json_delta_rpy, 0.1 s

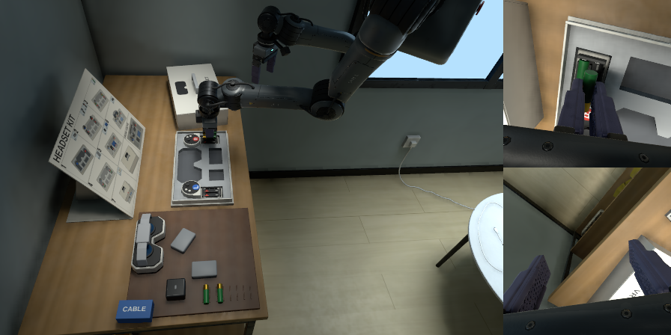R 463 11 200, 0 0 -100, 0 100 0, 94. L 508 280 67, 17 -20 -97, -62 74 -26, 13. Base. Camera -76 994 882, 33 -60 -73, -83 -55 8

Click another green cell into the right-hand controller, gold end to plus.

{"left": {"position": {"x": 0.2, "y": -0.1, "z": -0.6}, "grip": 0.00}}
